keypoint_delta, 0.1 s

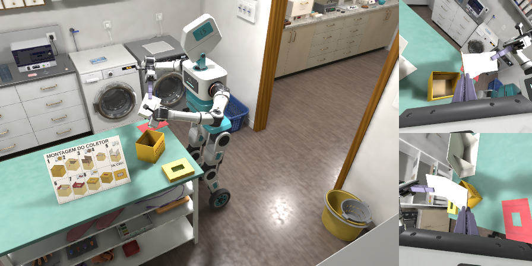R -322 1042 1731, 4 70 -71, -30 69 66, 2. L -286 1034 1482, -38 60 71, 34 -62 71, 2. Base. Camera 1348, 0 61 79, 100 -1 0

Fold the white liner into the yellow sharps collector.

R506496472495523520501514517 L493490505503526479507518482 B500500500
